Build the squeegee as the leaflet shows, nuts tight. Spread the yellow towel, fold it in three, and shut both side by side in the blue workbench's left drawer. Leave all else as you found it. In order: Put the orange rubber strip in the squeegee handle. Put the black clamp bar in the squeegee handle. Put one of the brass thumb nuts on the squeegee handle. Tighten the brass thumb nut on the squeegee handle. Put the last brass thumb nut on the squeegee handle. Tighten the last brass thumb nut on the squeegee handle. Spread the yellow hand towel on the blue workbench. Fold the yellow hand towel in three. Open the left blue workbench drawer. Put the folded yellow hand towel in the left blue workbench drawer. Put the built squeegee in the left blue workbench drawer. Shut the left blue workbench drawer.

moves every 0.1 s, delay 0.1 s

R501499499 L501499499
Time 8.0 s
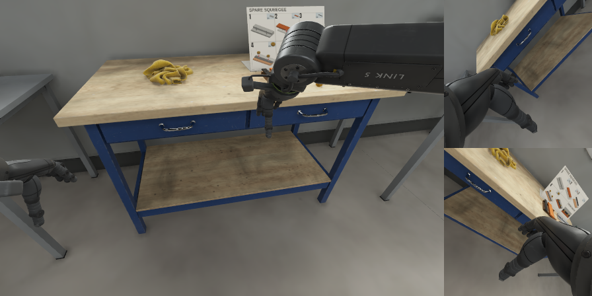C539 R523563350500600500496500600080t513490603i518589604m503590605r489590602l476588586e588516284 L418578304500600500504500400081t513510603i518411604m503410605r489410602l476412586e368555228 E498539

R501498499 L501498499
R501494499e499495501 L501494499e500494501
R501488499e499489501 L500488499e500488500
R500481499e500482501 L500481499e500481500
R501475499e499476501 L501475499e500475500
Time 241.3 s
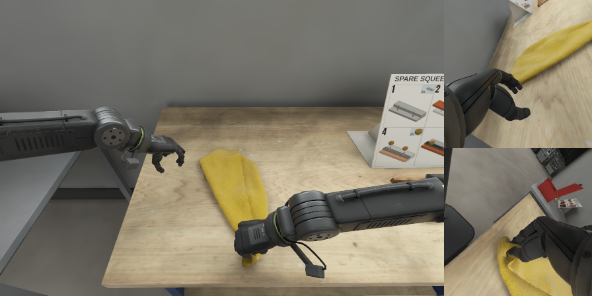C546 R512625283499599510401500490000t514528605i520540605m505539605r492536547l482535543e607562280 L462610337500600499418499442040t512487604i520435605m505434605r492466556l482467550e387542277 E500546

L550512555
L549512553502500499500
L544511548e555518533
L537509540502499499500
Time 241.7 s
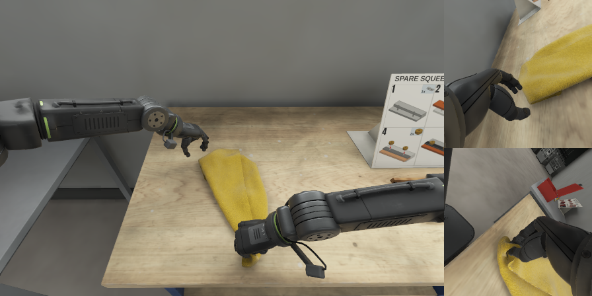C546 R512625283499599510401500490000t514528605i520540605m505539605r492536547l482535543e607562280 L476614353500600499418500442040t512487604i520435605m505434605r492466556l482467550e404546293 E500546

L524505526502499499500
hold
hold
hold
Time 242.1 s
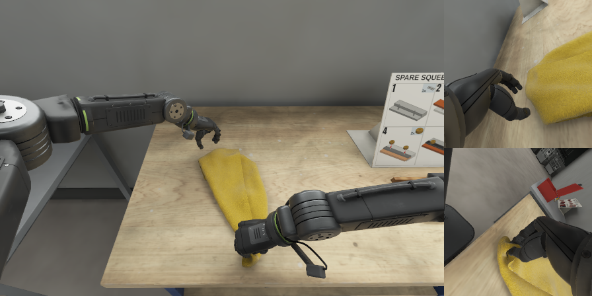C546 R512625282499599510401500490000t514528605i520540605m505539605r492536547l482535543e607562280 L485616363501600500419501442040t512487604i520435605m505434605r492466556l482467550e416549299 E500546

R499500499
hold
L500503495
L501510487
L501517480
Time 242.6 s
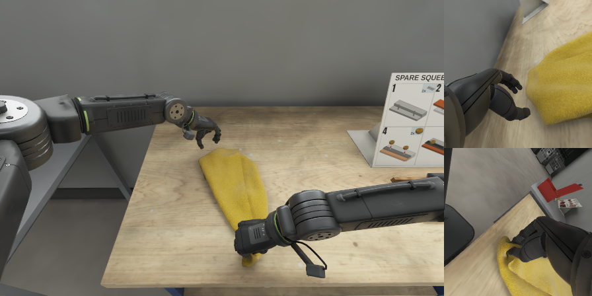C546 R512625283499599510401500490000t514528605i520540605m505539605r492536547l482535543e607562280 L486616364501600501419502442040t512487604i520435605m505434605r492466556l482467550e416549300 E500546

L502521477
L501521480
L501518486
L500516492
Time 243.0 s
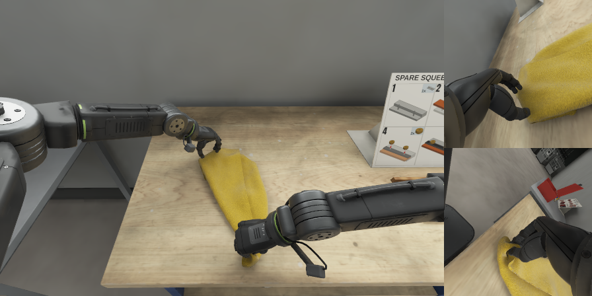C546 R512625283499599510401500490000t514528605i520540605m505539605r492536547l482535543e607562280 L486621358501600501419502441040t512487604i520435605m505434605r492466556l482467550e415550299 E500546

L500515496
L500513497
hold
hold
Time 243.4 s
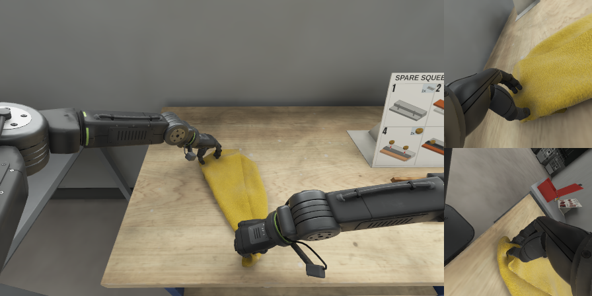C546 R512625283499599510401500490000t514528605i520540605m505539605r492536547l482535543e607562280 L486627356502600501419502442039t512486604i520435605m505434605r492466556l482467550e415552299 E500546

hold
Lt501502501
Lt502502501
Lt501498500i500503500m500503500
Lt501495500i500505500m500505500
Li500505500
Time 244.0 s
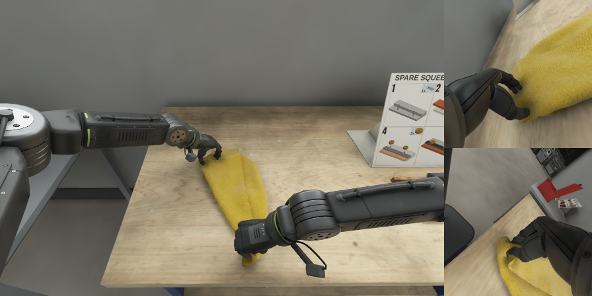C546 R512625283499599510401500490000t514528605i520540605m505539605r492536547l482535543e607562280 L486628356501600501419502441038t512486605i520435605m505435605r492466556l482467550e415553299 E500546

Li500505500m500505500
Lt501495500i500505500m500505500
Li500505500m500505500
Lt501495500i500506500m500505500
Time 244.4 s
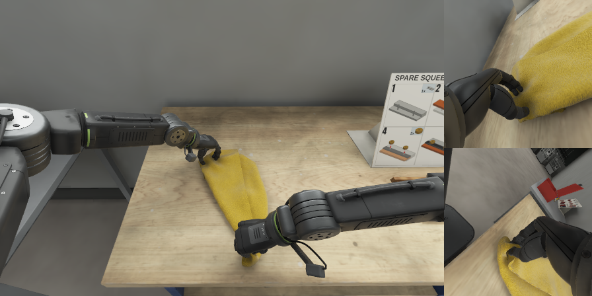C546 R512625283499599510401500490000t514528605i520540605m505539605r492536547l482535543e607562280 L486628356501600501419502441032t512485605i520440605m505440605r492466556l482467550e415553299 E500546

Lt501494500i500506500m500505500
Li500506500m500505500
Lt501493500i500507500m500505500
Lt501498500i500507500m500505500
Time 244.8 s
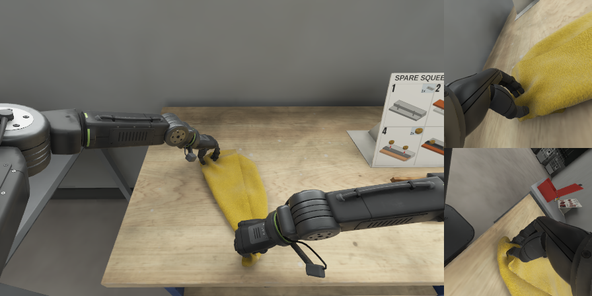C546 R512625283499599510401500490000t514528605i520540605m505539605r492536547l482535543e607562280 L486628356501600501419501441024t512483605i520446606m505447605r492466556l482467550e415553299 E500546

Li500508499m500506499
Li499509499m500506499
Li499508499m500506500
Li499508499m500505500
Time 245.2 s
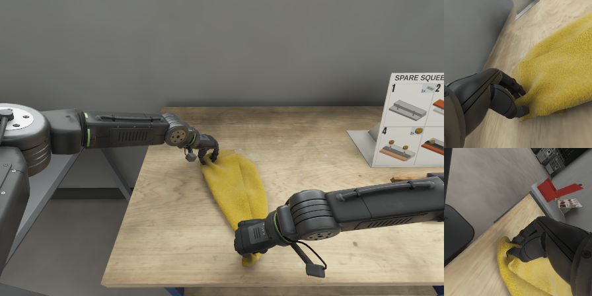C546 R512625283499599510401500490000t514528605i520540605m505539605r492536547l482535543e607562280 L486627356501600501419502441019t512484605i521453606m506452605r492466556l482467550e415553299 E500546

Li499508498m500506500
Lm500507499
Lm499507499
Lt502481496i497507497m499507496r500500499l500500499
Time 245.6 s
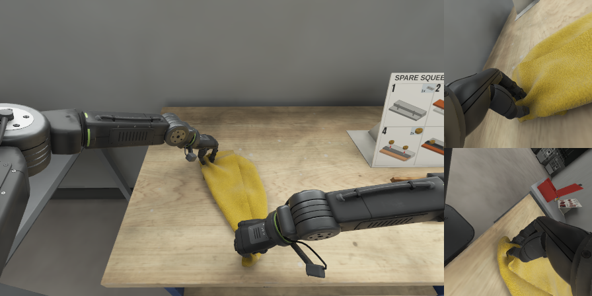C546 R512625283499599510401500490000t514528605i520540605m505539605r492536547l482535543e607562280 L486627356501600501419502441014t512484605i521458605m506457606r492466556l482467550e415553299 E500546

Lt503468490i495512494m498512492r500500497l500500498
Lt505460484i494516492m498515489
Ll500500498
Lt505463485i494512493r500500498l501500498
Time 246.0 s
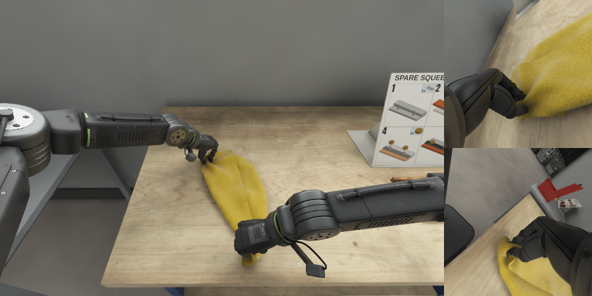C546 R512625283499599510401500490000t514528605i520540605m505539605r492536547l482535543e607562280 L486628356501600501419502441007t511481605i520463604m505461604r492466554l482467549e415553299 E500546

Lt505463485i494513493m498513492r500500498
Li494514492r500500498l501500498
Lt505462484m498515491r500500498l500500498
Lr500500498
Lr500500498l500500498
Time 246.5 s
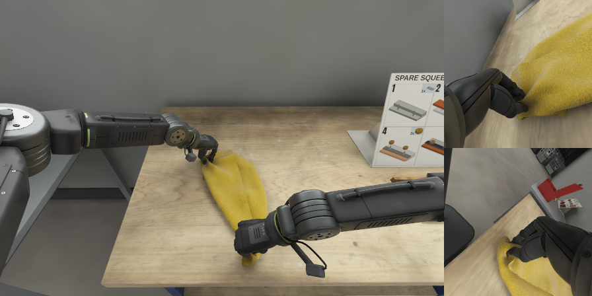C546 R512625283499599510401500490000t514528605i520540605m505539605r492536547l482535543e607562280 L486628356501600501419502441005t512479605i520461604m505462605r492466550l483467545e415553299 E500546

Lr500499498
Ll500499499
Ll500499499
Lr499499499
Ll500499499
hold
Lr500499499
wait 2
L502489497
L504474494e498482499
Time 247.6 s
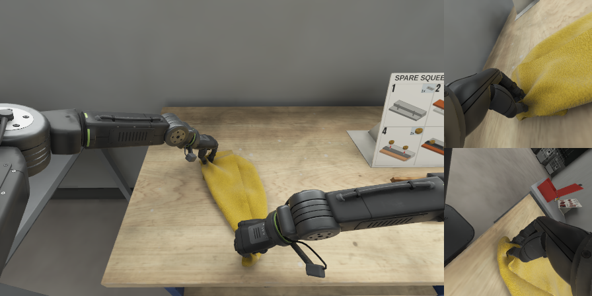C546 R512625283499599510401500490000t514528605i520540605m505539605r492536547l482535543e607562280 L486628356501600501419502441005t512479605i520462604m505462605r492464547l482465543e415553299 E500546

L507459491e496471497
L510449489
L519447489
L529452491
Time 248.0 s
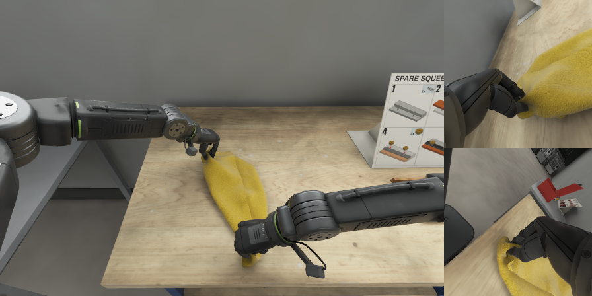C546 R512625283499599510401500490000t514528605i520540605m505539605r492536547l482535543e607562280 L488618354501600501419502441005t512479605i520461604m505461605r492464547l482465543e414545298 E500546

L543466494t505462483
L553481498e542491513
L557498502e549500514
L556510504e553509514
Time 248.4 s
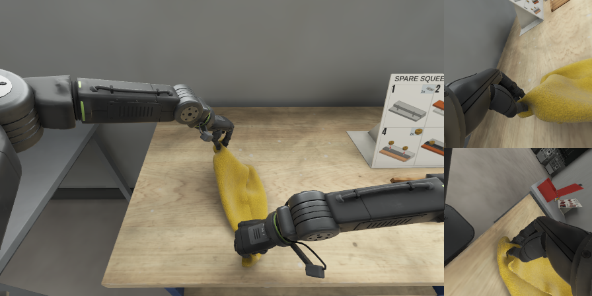C546 R512625283499599510401500490000t514528605i520540605m505539605r492536547l482535543e607562280 L500605352501600501419502442005t512478605i520461604m505461605r492464547l482465543e421539300 E500546

L549522506e550519512
L542529507e546524509
L535533507
L529532507
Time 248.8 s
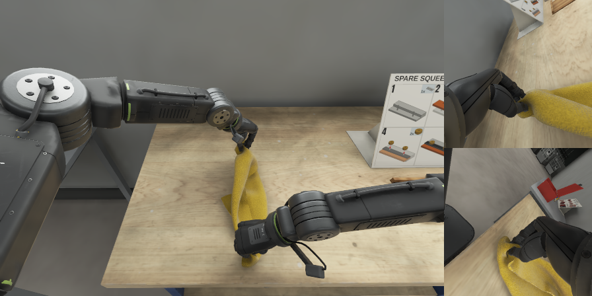C546 R512625283499599510401500490000t514528605i520540605m505539605r492536547l482535543e607562280 L517611354501600500419501442005t512478605i520461604m505461605r492464547l482465543e437543304 E500546

L519523505
hold
L502504500
hold
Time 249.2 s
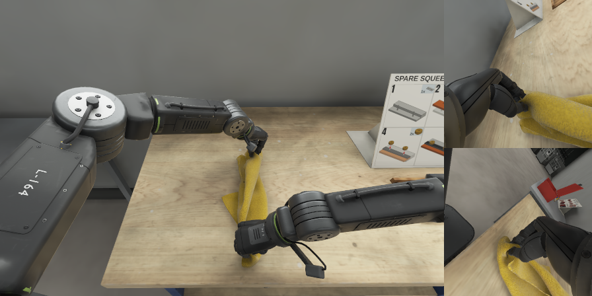C546 R512625283499599510401500490000t514528605i520540605m505539605r492536547l482535543e607562280 L525619357501600500419501442005t512478605i520461604m505461605r492464547l482465543e446550305 E500546

hold
hold
L507505498t504466486i495512494m498512492r500500501l500500501
L514511497t502482494i499497500m500497498r500501503l500500502
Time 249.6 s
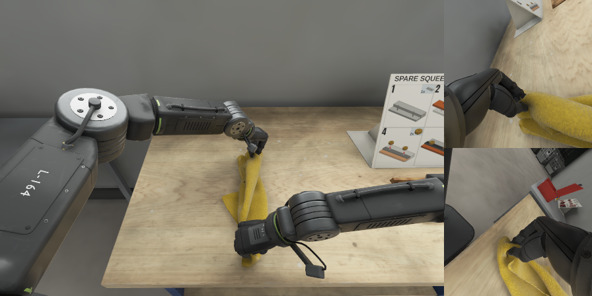C546 R512625283499599510401500490000t514528605i520540605m505539605r492536547l482535543e607562280 L525619357501600501419502442005t512478605i520461604m505461605r492464547l482465543e446550305 E500546

L519515495t501501499i502479502m500481500r500502507l501502506
L520515495t501509500i500476501m500478501r500501505l500502504
L514511496t501513500i500478498m499480499l500501502
L508506497t501512500i498487498m500486499r500500502l500500501
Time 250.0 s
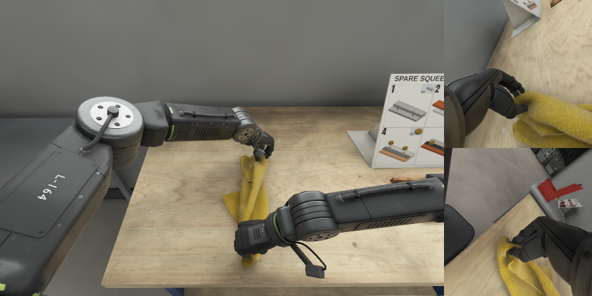C546 R512625283499599510401500490000t514528605i520540605m505539605r492536547l482535543e607562280 L530623356501600501419501442021t512479604i521445606m505446605r492466552l482467547e451553305 E500546

Lt502509500i499496499m500494500r500501502l500500501
L500500498t503507500r500500502
L499489499t504505500l500500501e495502500
L498476498m500501500r500500501l500500501e492492501
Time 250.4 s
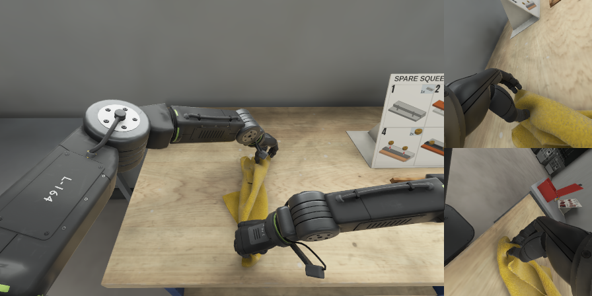C546 R512626283499599510401500490000t514528605i520540605m505539605r492536547l482535543e607562280 L533625356501600501419501442043t511489604i520434605m505433605r492466555l482467548e454555305 E500546

L494464493t503502501
L488458485t502500501l501500501
L477464472t500496501
L467476460t498495500
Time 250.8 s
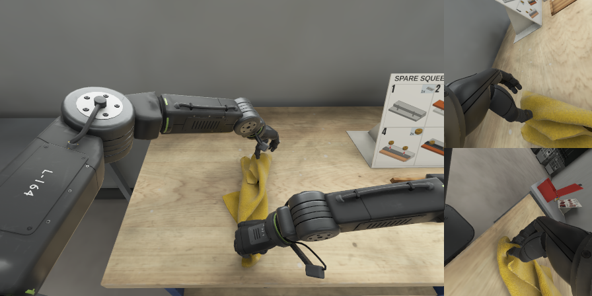C546 R512625283499599510401500490000t514528605i520540605m505539605r492536547l482535543e607562280 L531614353501600501419502441045t515492605i520434605m505434605r492466555l482467549e449549305 E500546

L461490452500502500500
L459501450500505500500
L460510450499509500500e456492492
L462516452499511500500
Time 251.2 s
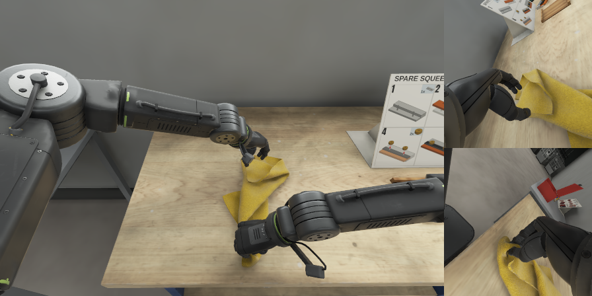C546 R512625283499599510401500490000t514528605i520540605m505539605r492536547l482535543e607562280 L519610339502600503417503444041t513488604i520434605m505434605r492466556l482467550e434540304 E500546

L466518457498512500500
L471517463499511500500
L480512475
hold
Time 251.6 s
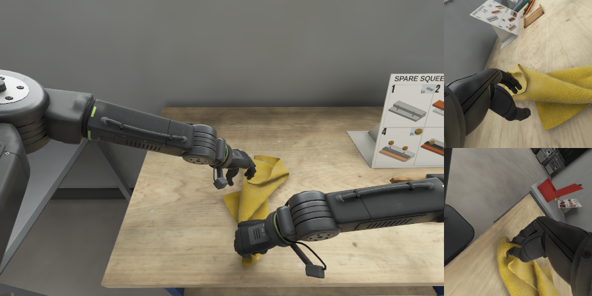C546 R512625283499599510401500490000t514528605i520540605m505539605r492536547l482535543e607562280 L509616326502600502411503454041t513487604i520434605m505434605r492466556l482467550e422541301 E500546

L496503494499502501500
hold
hold
hold
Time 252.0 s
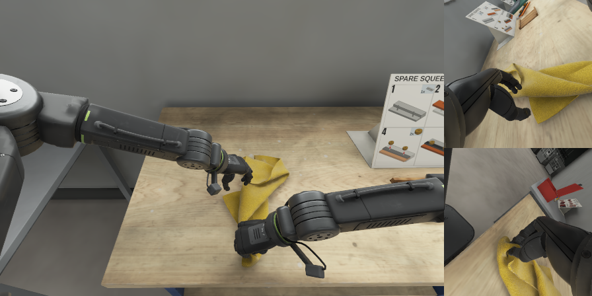C546 R512625283499599510401500490000t514528605i520540605m505539605r492536547l482535543e607562280 L507617324502600501410502457041t513487604i520434605m505434605r492466556l482467550e419541300 E500546

hold
L496509495500497500500t500499500i500501500m500501500
L494518492500494499500t501492499i500504500m500504499r500500499
L492524490500493499500t500498500i500502500m500502500r499500500
L492524491500493499500t500495499i500502500m500503499r500500499
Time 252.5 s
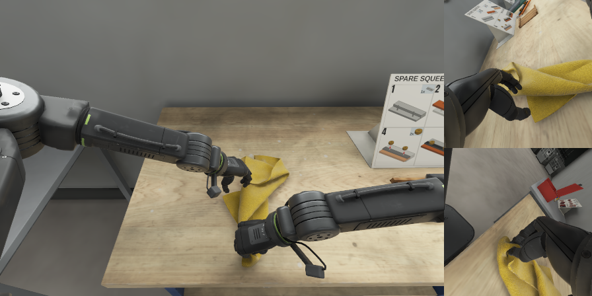C546 R512625283499599510401500490000t514528605i520540605m505539605r492536547l482535543e607562280 L506620323502600501411502454038t513486604i520435605m505435605r492466555l482467550e418544300 E500546

L494521492t501485497i499508499m500508498r500500498l500500499
L497518495t500498500i500501500m500501500r501500500l500501500
L498517497t500491499i500505500m500504500r500500499l500500499
L499515498t499509502i501497501m500496502r500500501l500500501
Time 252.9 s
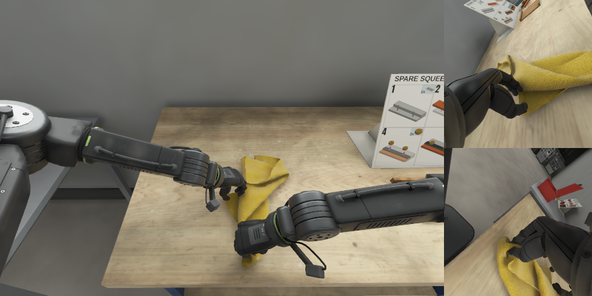C546 R512625283499599510401500490000t514528605i520540605m505539605r492536547l482535543e607562280 L505627321502600501414503449021t513475603i519441604m505442604r492466554l482467549e416552299 E500546

Li501497501
Lr500500501
L500504499500500501500i501496500m500497500
L500504499t500504500
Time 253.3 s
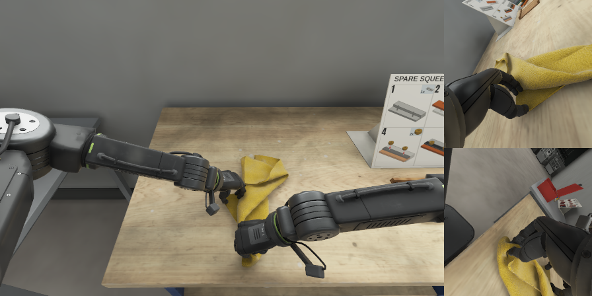C546 R512626283499599510401500490000t514528605i520540605m505539605r492536547l482535543e607562280 L504630321503600501414503449029t513481604i520440605m505439605r492466555l482467550e416555300 E500546

Lt500505500
Li501495501
Lt500497500i500502501m500504500
hold
Li500503501
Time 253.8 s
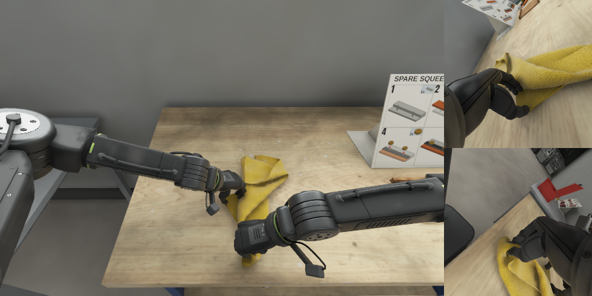C546 R512626283499599510401500490000t514528605i520540605m505539605r492536547l482535543e607562280 L505630321503600501414503449030t513482604i520440605m505439605r492466555l482467550e416555300 E500546

Lt500497500i500504500m500504500
Lt500497500i500504500m500504500
Lt500497500i500505500m500504500
Lt500497500m500504500
